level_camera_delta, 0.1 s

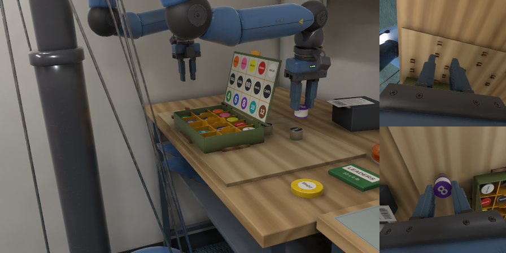R 283 256 933, -3 99 11, -95 0 -32, 34. L -22 240 1340, 0 100 0, 93 0 36, 29. Base. Camera 376, -2 31 95, 100 6 0

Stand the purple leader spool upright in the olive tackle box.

R462500474503501501490 L500500500 B500500500
